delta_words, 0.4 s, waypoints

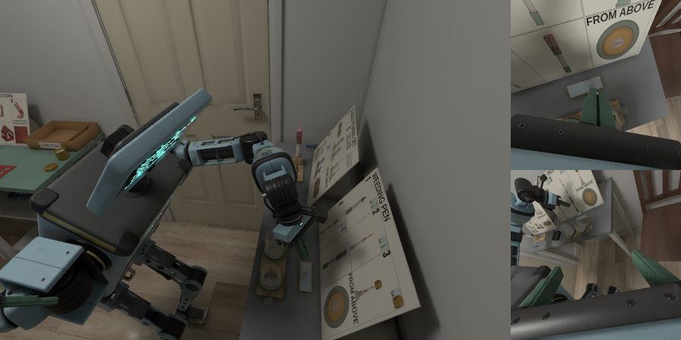R -370 458 155, 71 62 33, 8 40 -91, 110. L 99 633 421, 29 93 -23, -64 1 -77, 2. Base. Camera 782, -3 62 78, 100 5 0

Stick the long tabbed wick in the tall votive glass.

R right 0 L left 47 up 57 away 61 tipaway 0 close 2 B499501500
